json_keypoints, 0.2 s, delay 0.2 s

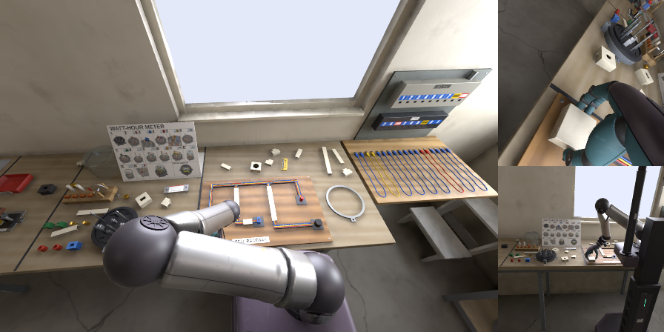R 280 310 889, 2 -1 -100, 0 100 -1, 58, tips 14 9 124, 23 83 125, 6 83 124, -10 43 56, -22 42 51. Base. Head -4 51. Camera 17 151 1671, 63 -5 -77, -7 -100 0
{"arm": {"points": [278.4, 311.6, 1008.5, 280.2, 271.4, 889.0, 280.4, 349.5, 888.2], "thumb": [14.4, 9.5, 123.9], "index": [23.5, 82.6, 124.8], "middle": [5.5, 82.6, 124.3], "ring": [-10.4, 42.7, 56.4], "little": [-21.9, 41.7, 51.3]}, "base": [0.0, 0.0, 0.000], "head": [-0.070, 0.884]}

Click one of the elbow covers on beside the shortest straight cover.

{"arm": {"points": [300.9, 344.8, 1044.6, 300.9, 300.1, 924.8, 301.2, 388.4, 924.4], "thumb": [15.4, 4.4, 124.0], "index": [23.6, 88.4, 125.4], "middle": [6.5, 87.7, 124.9], "ring": [-10.3, 41.1, 62.1], "little": [-20.8, 39.4, 57.6]}, "base": [0.0, -0.1, 0.000]}
